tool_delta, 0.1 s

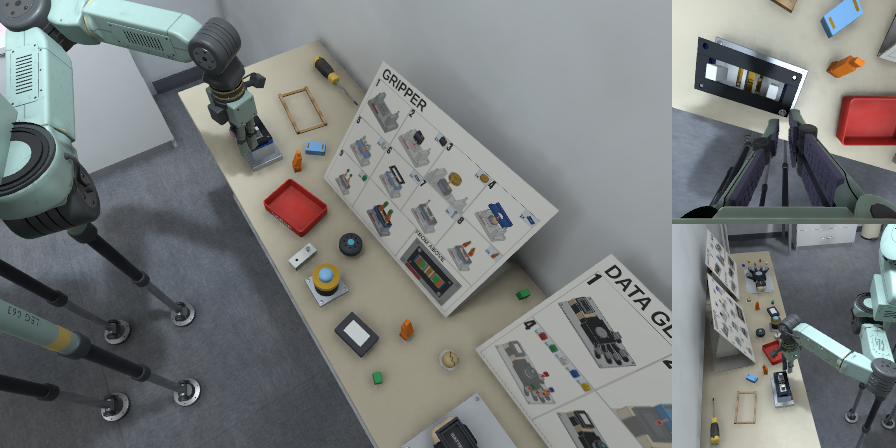R -205 692 602, 1 100 0, 76 0 -65, 12. Base. Camera 784, 0 87 49, 100 0 0

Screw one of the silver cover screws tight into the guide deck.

R511502500500500500500 B500500500
